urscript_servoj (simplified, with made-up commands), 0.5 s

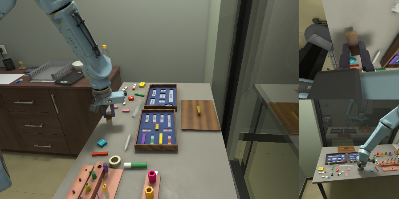R joints 9 47 8 112 -23 25 -47, 533 -24 54, 0 -1 -100, 80 -60 0, 19. Torso joints 506. Camera 241 -637 486, 56 66 -50, 74 -67 -6
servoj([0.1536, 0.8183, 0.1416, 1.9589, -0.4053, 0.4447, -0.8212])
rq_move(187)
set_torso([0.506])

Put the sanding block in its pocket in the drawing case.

servoj([0.1299, 0.9808, 0.1590, 1.4645, -0.4263, 0.8346, -0.9110])
rq_move(210)
